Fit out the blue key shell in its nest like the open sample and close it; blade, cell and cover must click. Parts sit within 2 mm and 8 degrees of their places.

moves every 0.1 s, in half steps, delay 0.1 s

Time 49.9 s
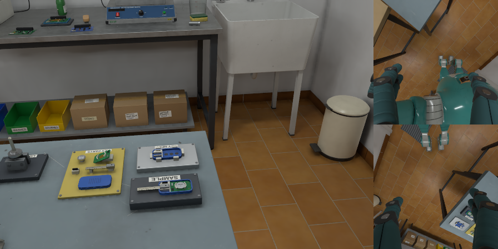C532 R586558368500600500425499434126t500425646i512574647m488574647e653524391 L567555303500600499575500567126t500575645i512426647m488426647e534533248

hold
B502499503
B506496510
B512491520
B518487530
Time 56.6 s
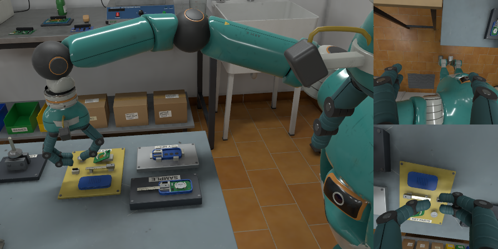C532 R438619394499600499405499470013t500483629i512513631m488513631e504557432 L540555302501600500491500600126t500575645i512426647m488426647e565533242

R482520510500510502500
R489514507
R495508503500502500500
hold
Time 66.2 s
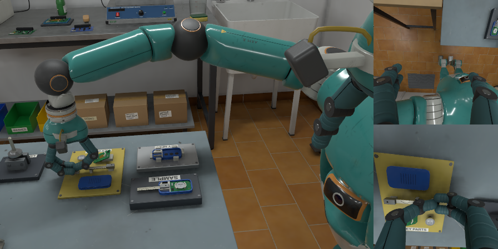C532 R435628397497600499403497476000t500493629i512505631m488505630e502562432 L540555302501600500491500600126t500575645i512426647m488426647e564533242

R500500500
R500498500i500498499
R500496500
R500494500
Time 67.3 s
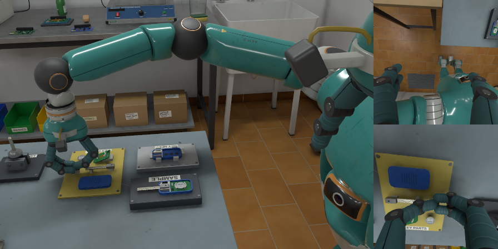C532 R435627397497600499403497476000t500493628i512505630m488505630e503562432 L540555302501600500491500600126t500575645i512426647m488426647e564533242

hold
Ri500504500
hold
hold
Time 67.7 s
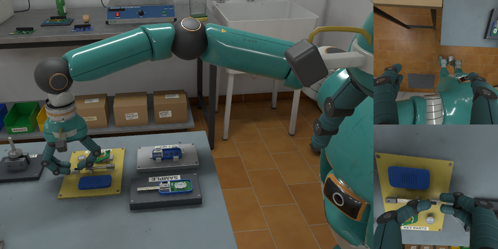C532 R435627397497600499403497476015t500483629i512515631m488516631e503562432 L540555302501600500491500600126t500575645i512426647m488426647e564533242

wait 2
R502500500t500501500i500499500m500499500
R504500501500502500500t500503499i500498499m500498499
R504500501t500503500i500497500m500497500
R504502501t500502499i500499499m500498499
R504502501t500502499i500498499m500498499
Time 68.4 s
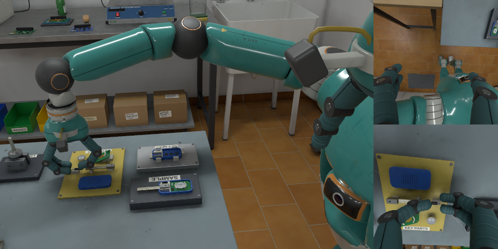C532 R436627397497600499403497476011t500485629i512514630m488514631e503562433 L540555302501600500491500600126t500575645i512426647m488426647e564533242

Rt500499500i500499500m500499500
R500502500t500501500i500498500m500498500
hold
Rt500500501i500500501m500500501
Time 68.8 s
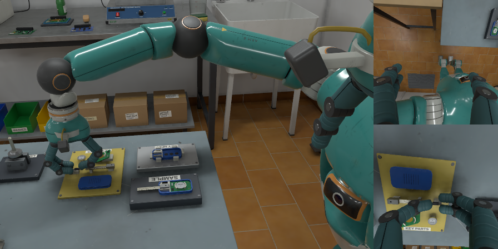C532 R436627397497600499403497477009t500486629i512512630m488512630e503562433 L540555302501600500491500600126t500575645i512426647m488426647e564533242

R500502500t500500501
hold
R498502500i500501500m500501500
R496500499
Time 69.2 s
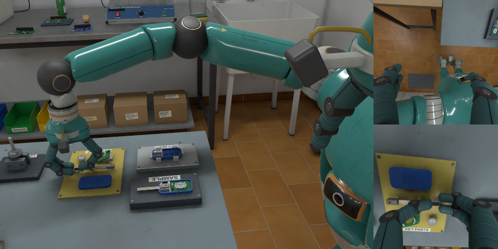C532 R436628397497600499403497476009t500486629i512512631m488512631e503562433 L540555302501600500491500600126t500575645i512426647m488426647e564533242

R496500499
R496502499
hold
R498500500
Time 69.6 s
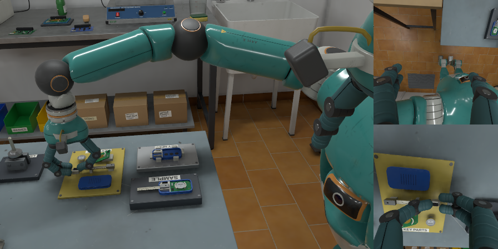C532 R435628397497600499403497476010t500486630i512513631m488513631e502562432 L540555302501600500491500600126t500575645i512426647m488426647e564533242

hold
hold
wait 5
R498502500
hold
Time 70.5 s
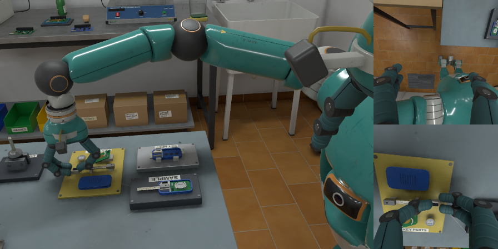C532 R435628397497600499403497476010t500486630i512513631m488513631e502562432 L540555302501600500491500600126t500575645i512426647m488426647e564533242

hold
R500500500500498500500
hold
hold
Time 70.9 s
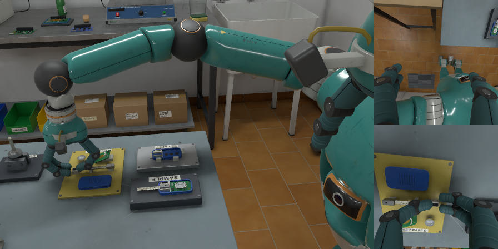C532 R435628397497600499403497476010t500486630i512513631m488513631e502563432 L540555302501600500491500600126t500575645i512426647m488426647e564533242

hold
hold
Rt500505500i500495500m500495500
hold
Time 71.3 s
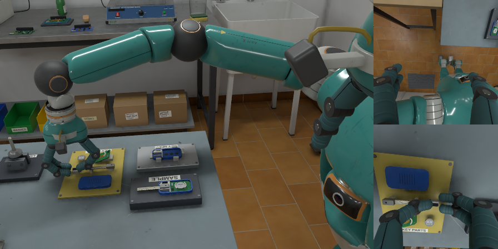C532 R435628397497600499403497476010t500486630i512513631m488513631e502563432 L540555302501600500491500600126t500575645i512426647m488426647e564533242

Rt500505500i500495500m500495500
Rt500499499i500495500m500499499
Rt500501499i500499500m500498499
Rt500503498i500499499m500496498
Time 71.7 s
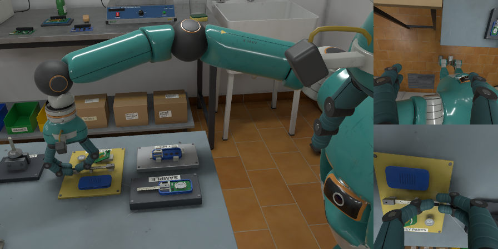C532 R435628397497600499403497476004t500488631i512508631m488511632e502563432 L540555302501600500491500600126t500575645i512426647m488426647e564533242

Rt500504498
Ri500499499
Rm500496498
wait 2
R500498500
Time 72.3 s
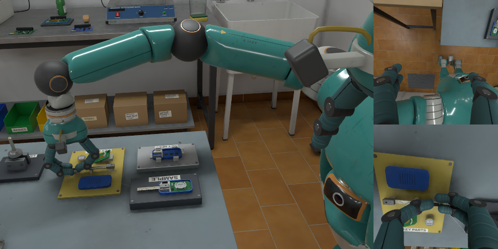C532 R435628397497600499403497476003t500488630i512506630m488511632e502563432 L540555302501600500491500600126t500575645i512426647m488426647e564533242

R500496500500502498500
hold
R500496498500500498500
R499498496503500496500
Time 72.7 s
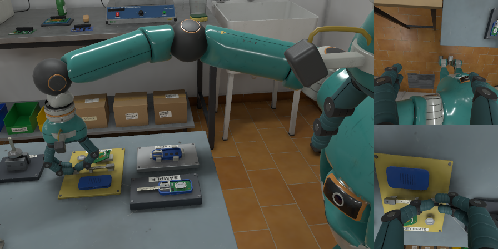C532 R435627397498600499403498476003t500488630i512506630m488511632e502563431 L540555302501600500491500600126t500575645i512426647m488426647e564533242

R499498494503500494500
R499500494501500492500
R499500494501500494500
R499502494501500496500
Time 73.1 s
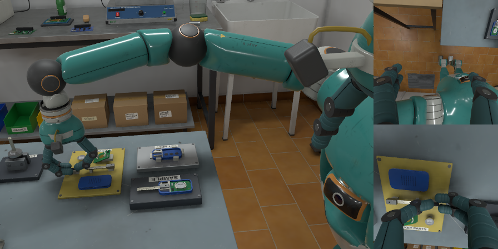C532 R435627396502600500403502476003t500488630i512506630m488511632e501564426 L540555302501600500491500600126t500575645i512426647m488426647e564533242

R499502496
R500502498502500498500
R500502500
R500502500500500500500
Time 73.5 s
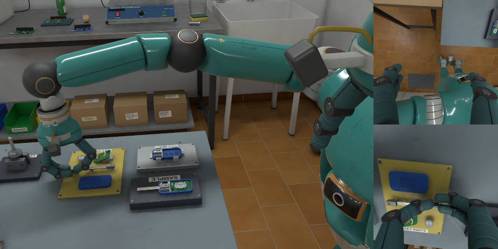C532 R435627395505600501403505476003t500488630i512506630m488511632e501566423 L540555302501600500491500600126t500575645i512426647m488426647e564533242

hold
hold
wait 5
R500502500
hold
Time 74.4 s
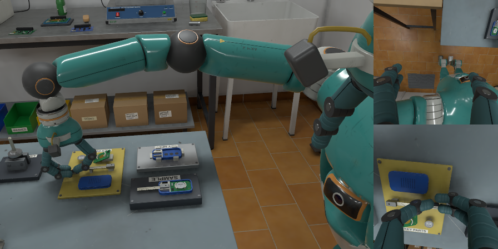C532 R435628395505600501403505476003t500488630i512506630m488511632e501566423 L540555302501600500491500600126t500575645i512426647m488426647e564533242

R500502500
hold
R500502500
hold
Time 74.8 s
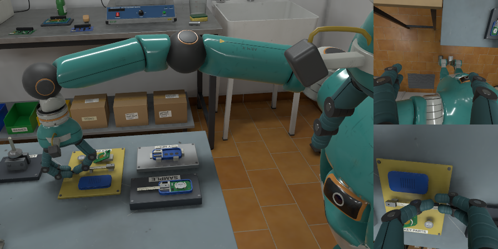C532 R435628395505600501403505476003t500488630i512506630m488511632e501566423 L540555302501600500491500600126t500575645i512426647m488426647e564533242

R500502500
R500504500
hold
hold
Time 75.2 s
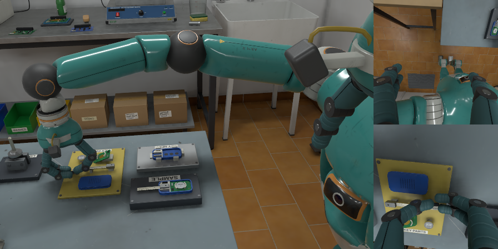C532 R435628395505600501403505476003t500488630i512506630m488511632e501566423 L540555302501600500491500600126t500575645i512426647m488426647e565533242

hold
R500502502
hold
hold
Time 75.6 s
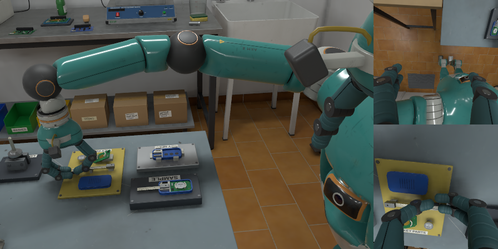C532 R435629395505600501403505476003t500488630i512506630m488511632e501567423 L540555302501600500491500600126t500575645i512426647m488426647e564533242

hold
hold
hold
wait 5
R500500502
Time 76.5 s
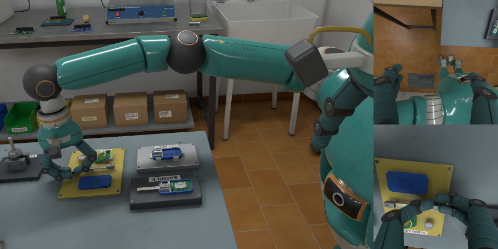C532 R435629395505600501403505476003t500488630i512506630m488511632e501567423 L540555302501600500491500600126t500575645i512426647m488426647e564533242

hold
hold
hold
hold
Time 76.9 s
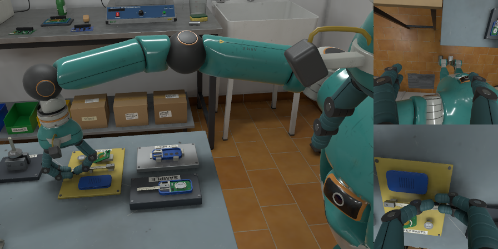C532 R435629395505600501403505476003t500488630i512506630m488511632e501567423 L540555302501600500491500600126t500575645i512426647m488426647e564533242

hold
hold
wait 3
R500500498
R501498496
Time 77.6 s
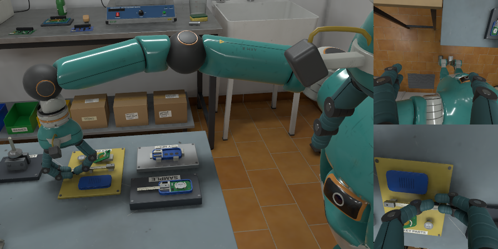C532 R435629395505600501403505476003t500488630i512506630m488511632e501567423 L540555302501600500491500600126t500575645i512426647m488426647e564533242

R501496496
R500492498
R500490500
R500490500
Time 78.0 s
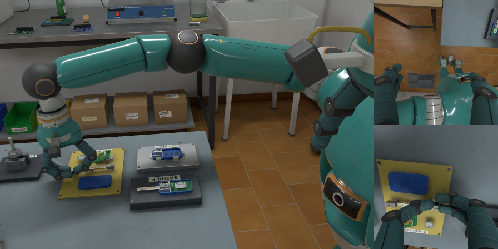C532 R435627395505600501403505476003t500488630i512506630m488511632e501566423 L540555302501600500491500600126t500575645i512426647m488426647e564533242

R498492502
R498494502
R500498502
hold
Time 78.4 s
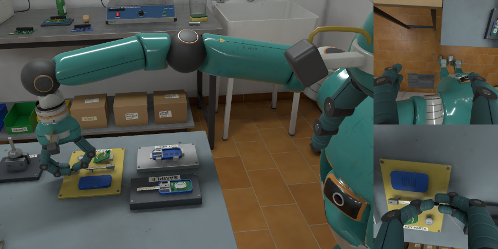C532 R434626395505600501403505476003t500488630i512506630m488511632e501566422 L540555302501600500491500600126t500575645i512426647m488426647e564533242

hold
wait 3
R500496500
R502494500
R508490503
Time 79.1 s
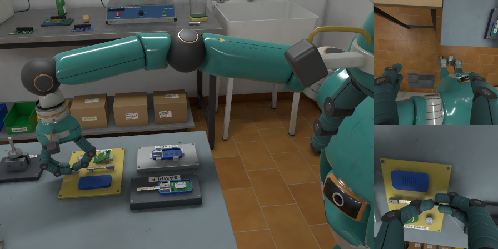C532 R434626395505600501403505476003t500488630i512506630m488511632e501566423 L540555302501600500491500600126t500575645i512426647m488426647e564533242

R517488508500500502500
R538490515e517458565
R559492524498502502500
R576496531497504504500
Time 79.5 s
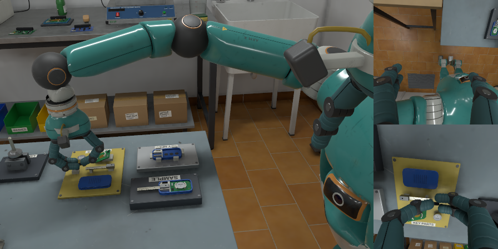C532 R441624398503600501403504476003t500488630i512506630m488511632e503560431 L540555302501600500491500600126t500575645i512426647m488426647e565533242

R588500535497504504500
R598500538500504502500
R603500541500504502500e554472588
R600500538500504502500e558474579
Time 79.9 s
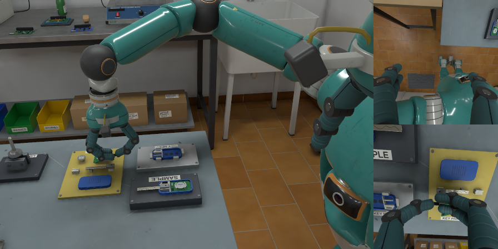C532 R460623406500600500402500480003t500488630i512506630m488511632e512552453 L540555302501600500491500600126t500575645i512426647m488426647e565533242

R594502535
R579504529500502498500
R559504522
R534504515500502498500
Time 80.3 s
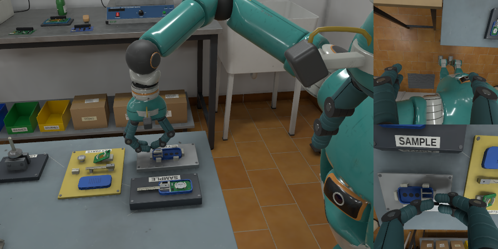C532 R479624413499600500402499483003t500488630i512506630m488511632e524549469 L540555302501600500491500600126t500575645i512426647m488426647e565533242

R515504506t500502499m500495497
hold
R502502500
hold
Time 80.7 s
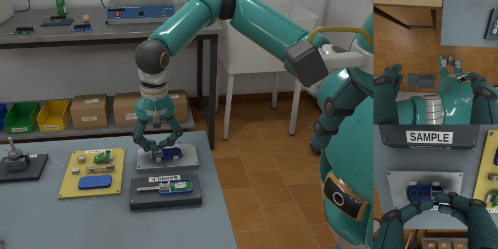C532 R482624414499600500401499483003t500488630i512506630m488511632e527550472 L540555302501600500491500600126t500575645i512426647m488426647e565533242

hold
hold
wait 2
R498502500
R498502498500498500500
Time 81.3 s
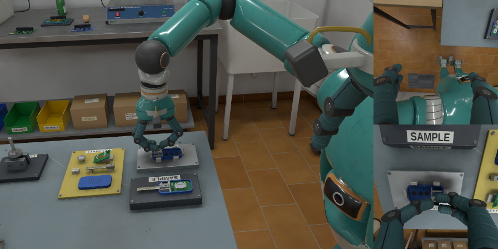C532 R483624414499600500401499483003t500488630i512506630m488511631e527550472 L540555302501600500491500600126t500575645i512426647m488426647e565533242

R498504498500496500500
R498506498498496500500
R500506500
R500506500
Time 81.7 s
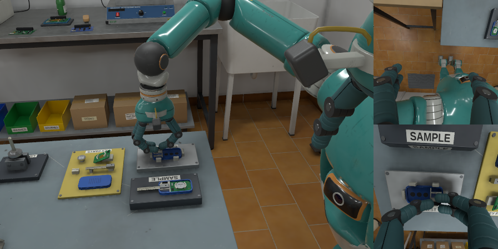C532 R482625414500600499402499481003t500488630i512506630m488511631e526550472 L540555302501600500491500600126t500575645i512426647m488426647e565533242

hold
hold
R500500500
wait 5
R500500500500498500500
hold
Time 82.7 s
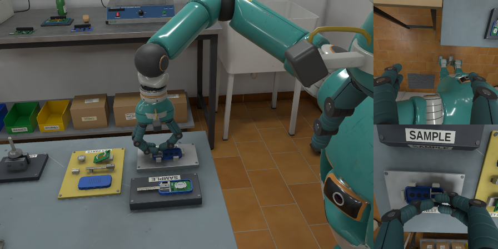C532 R482626414500600499402499481003t500488630i512506630m488511631e526550472 L540555302501600500491500600126t500575645i512426647m488426647e565533242

R500502500
R502502500
hold
R500500502
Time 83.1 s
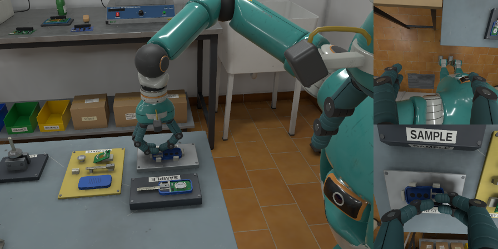C532 R482626414500600499402499480003t500488630i512506630m488511631e526551472 L540555302501600500491500600126t500575645i512426647m488426647e565533242

R498500502
hold
R498500498
hold
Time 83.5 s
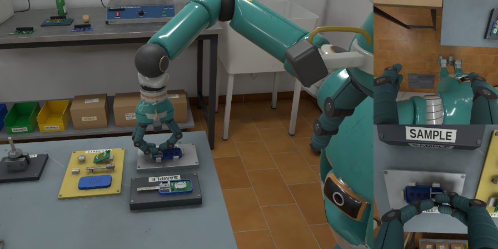C532 R482626414500600499402499480003t500488630i512506630m488511631e526551472 L540555302501600500491500600126t500575645i512426647m488426647e565533242

R502500498
hold
R502500500
R500500502
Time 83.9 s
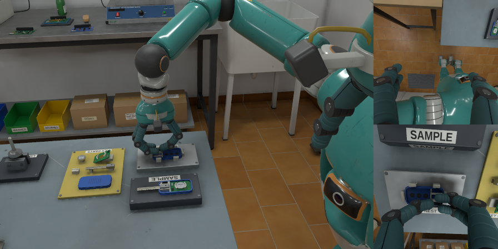C532 R482626414500600499402499480003t500488630i512506630m488511631e526551472 L540555302501600500491500600126t500575645i512426647m488426647e565533242

R498500502
hold
R498502500
hold
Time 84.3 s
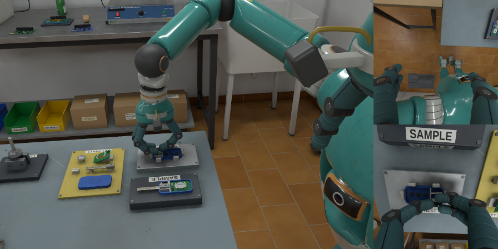C532 R482627414500600499402499480003t500488630i512506630m488511631e526551472 L540555302501600500491500600126t500575645i512426647m488426647e565533242

hold
R502502498t500504498
hold
R502502500
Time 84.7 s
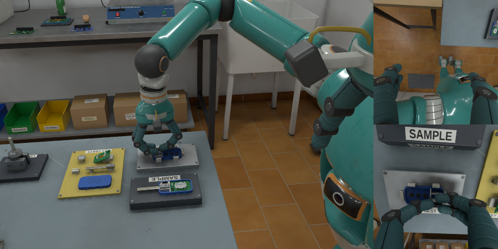C532 R482627414500600499402499480003t500488630i512506630m488511631e526551472 L540555302501600500491500600126t500575645i512426647m488426647e565533242

hold
hold
hold
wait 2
R500500498
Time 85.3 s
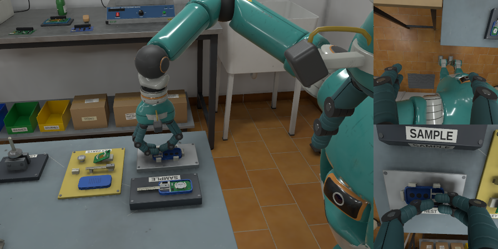C532 R482627414500600499402499480003t500488630i512506630m488511631e526551472 L540555302501600500491500600126t500575645i512426647m488426647e565533242

hold
Rm500496499
hold
hold
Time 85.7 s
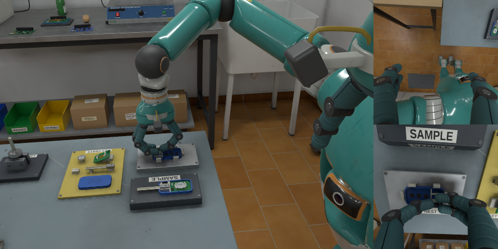C532 R482627414500600499402499480003t500488630i512506630m488511632e526551472 L540555302501600500491500600126t500575645i512426647m488426647e565533242

hold
hold
hold
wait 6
R500502502
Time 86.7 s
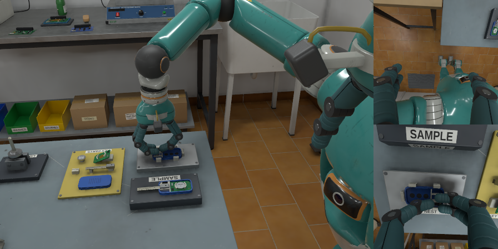C532 R482627414500600499402499480003t500489630i512506630m488511632e526551472 L540555302501600500491500600126t500575645i512426647m488426647e565533242

hold
hold
hold
hold
hold
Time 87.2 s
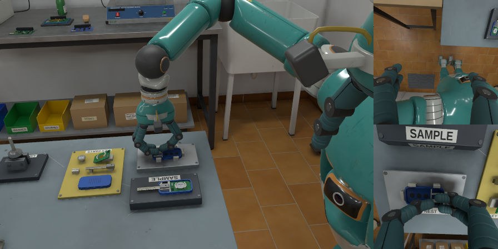C532 R482627414500600499402499480003t500489630i512506630m488511632e526551472 L540555302501600500491500600126t500575645i512426647m488426647e565533242

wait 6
Rt500501499m500498499
Rt500499500m500499500
R500500500t500498500i500502500m500502500
R500498500t500497500i500503500m500503500
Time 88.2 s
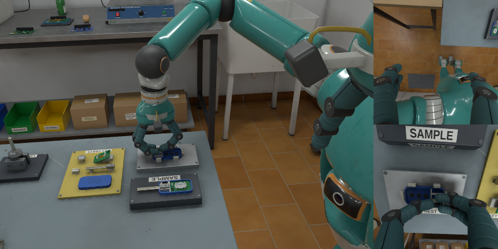C532 R482627414500600499402499480003t500488630i512506630m488511632e526551472 L540555302501600500491500600126t500575645i512426647m488426647e565533242

R498494500t500496500i500505500m500505500
R498490500t500493500i500510501m500508500
R500488500t500492500i500511501m500508500
R500490500t500494499m500506499
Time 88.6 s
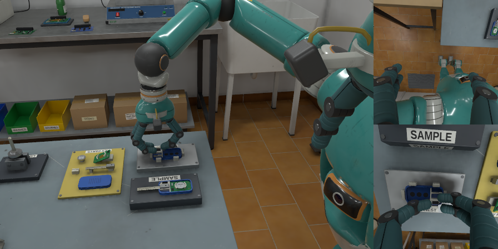C532 R482625414500600499402499480018t500481630i512515630m488518632e527550472 L540555302501600500491500600126t500575645i512426647m488426647e565533242

R500494500i500506500m500503499
hold
hold
hold
hold
